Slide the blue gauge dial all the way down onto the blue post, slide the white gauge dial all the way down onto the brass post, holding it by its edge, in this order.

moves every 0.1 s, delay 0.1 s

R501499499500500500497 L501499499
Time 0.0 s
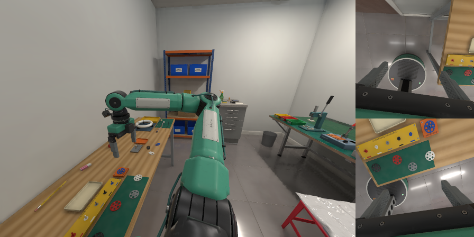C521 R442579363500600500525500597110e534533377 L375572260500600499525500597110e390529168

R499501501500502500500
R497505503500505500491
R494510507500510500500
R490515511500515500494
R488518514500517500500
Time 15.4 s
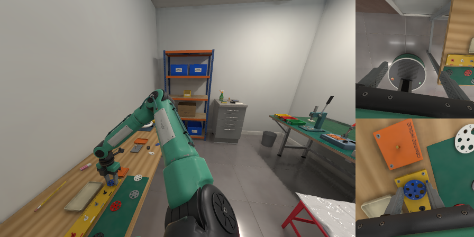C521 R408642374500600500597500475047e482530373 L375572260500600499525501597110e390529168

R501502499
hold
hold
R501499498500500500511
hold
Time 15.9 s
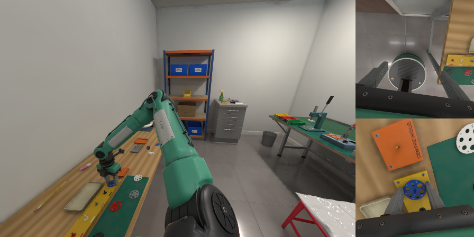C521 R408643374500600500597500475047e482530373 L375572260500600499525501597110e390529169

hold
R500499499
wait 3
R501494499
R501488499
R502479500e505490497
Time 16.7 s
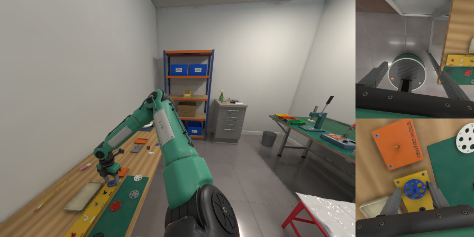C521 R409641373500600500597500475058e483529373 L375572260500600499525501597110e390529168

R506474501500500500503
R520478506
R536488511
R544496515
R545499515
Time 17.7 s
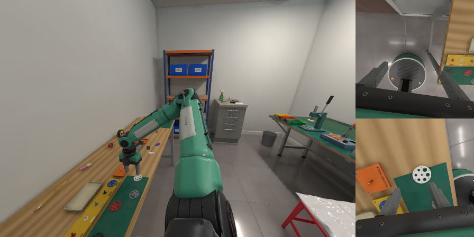C521 R437635384500600500597500475061e516529378 L375572260500600499525501597110e390529168

R508506501
R503503500501500500500
hold
hold
hold
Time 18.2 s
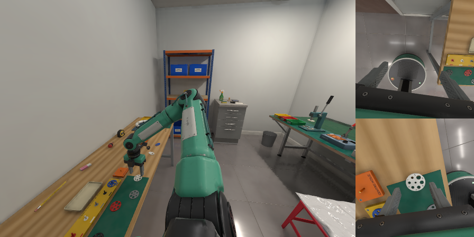C521 R440638385500600500597500475061e517530378 L375572260500600499525501597110e390529168

hold
R502501500
R502504500
R502508500
R502512500
R502513500
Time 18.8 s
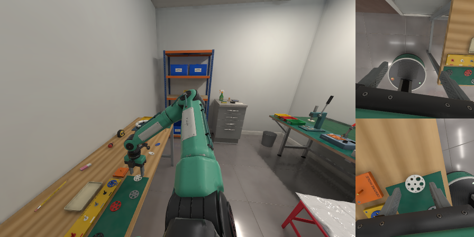C521 R440641386500600500597500475061e516532379 L375572260500600499525501597110e390529168

R501511499
R501507499
R501504499
hold
hold
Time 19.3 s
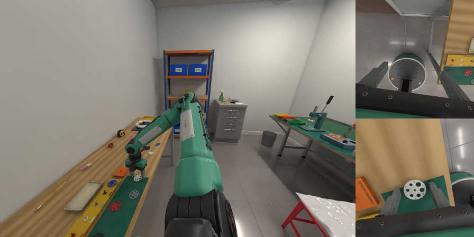C521 R441646386500600500597500475061e515534380 L375572260500600499525501597110e390529168

R501498499500500500460
R501499499500500500460
R501499499500500500460
R501499499500500500490
R501498499500500500490
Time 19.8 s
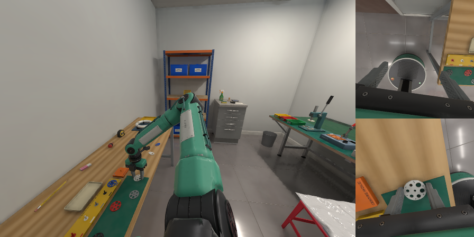C521 R441646386500600500597500475047e515534380 L375572260500600499525501597110e390529168

R501498499500500500490
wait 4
R501495498
R501490498
R501482499
R499477500
R489477505
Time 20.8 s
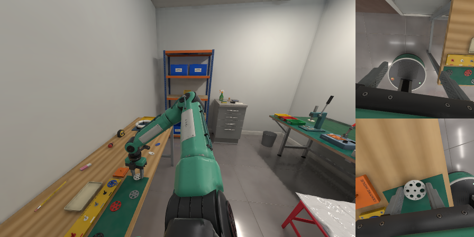C521 R441641386500600500597500475047e517531379 L375572260500600499525501597110e390529168

R480481511e485497499
R472489516e473502501
R467496518e467505501
R469500517e466506501
R473501515
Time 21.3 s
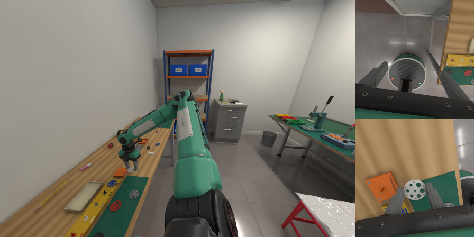C521 R427635393501600499597499475047e504532379 L375572260500600499525501597110e390529168

R478500512
R484500509
R488498506
R493498503
R497499501
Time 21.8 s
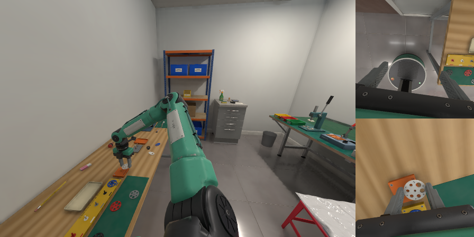C521 R418635398500600500597500475047e496534378 L375572260500600499525501597110e390529168

hold
hold
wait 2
R500499498
R498499497
R497499497
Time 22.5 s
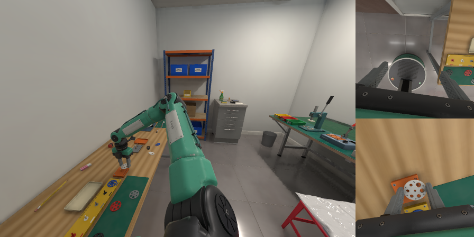C521 R417636398500600500597500475047e495534378 L375572260500600499525501597110e390529168

R496500497
R496500497
R496500497
R496500497
R497500497
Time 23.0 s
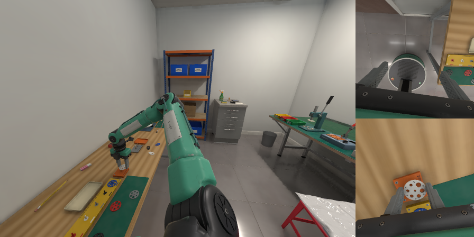C521 R414637397500600500597500475047e492534378 L375572260500600499525501597110e390529168

R497500497
R496500496
R496500496
R497500497
R498500497
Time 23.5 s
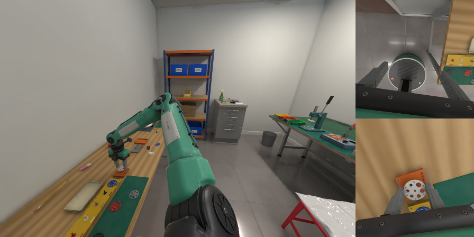C521 R412637396500600500597500475047e490534377 L375572260500600499525501597110e390529168

R498500498
R499500498
R500501498
R501501499
R501501499
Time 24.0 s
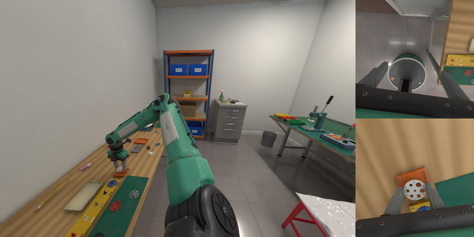C521 R411638396500600500597500475047e489535377 L375572260500600499525501597110e390529168

R501502499
R501503499
R501504499
R501504499
R501504499
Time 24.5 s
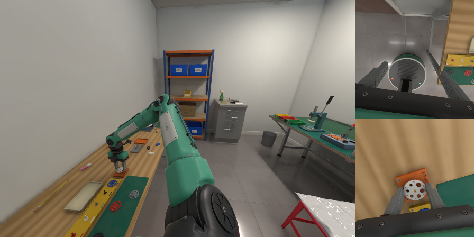C521 R411641396500600500597500475047e488536377 L375572260500600499525501597110e390529168

R501504499
R501503499
R501503499
hold
R501500499
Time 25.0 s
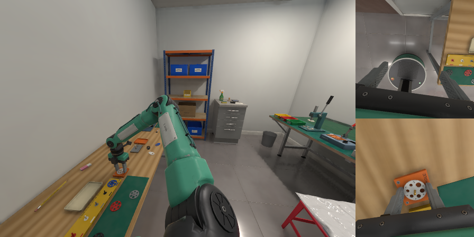C521 R411643396500600500597500475047e487537377 L375572260500600499525501597110e390529168

hold
hold
R501499499500500500511
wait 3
R501497499
R501493499
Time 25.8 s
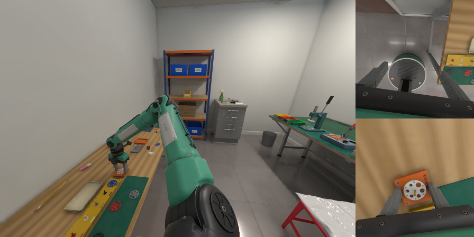C521 R411643396500600500597500475058e487537377 L375572260500600499525501597110e390529168

R501485499
R501477498
R502469496
R505463492
R507462488
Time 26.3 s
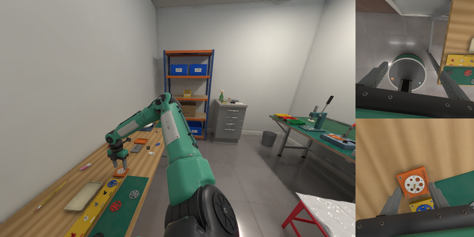C521 R411633395500600500597500475058e493531377 L375572260500600499525501597110e390529168

R509466484
R509472484
R507477487e507487495
R505483490
R504488493
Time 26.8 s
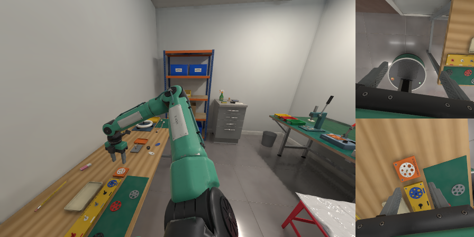C521 R415618388500600500597500475058e500524375 L375572260500600499525501597110e390529168

R503493496
hold
hold
hold
R501498498
hold
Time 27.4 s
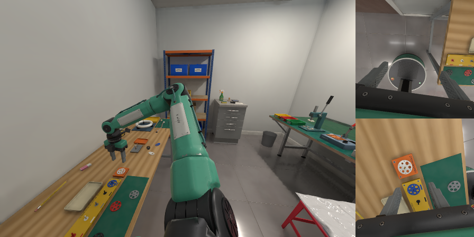C521 R416616387500600500597500475058e501524375 L375573260500600499525501597110e390529168

hold
hold
hold
hold
hold
